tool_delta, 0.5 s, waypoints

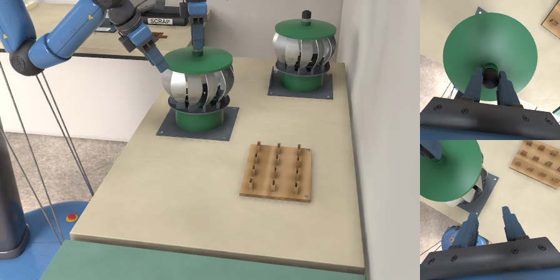R -140 491 1262, 45 86 23, 45 0 -89, 46. L -43 496 1427, 0 100 0, 14 0 -99, 29. Base. Camera 750, -1 50 87, 100 1 0

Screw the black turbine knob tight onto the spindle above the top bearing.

R500500500 L500499499500500510510 B500500500
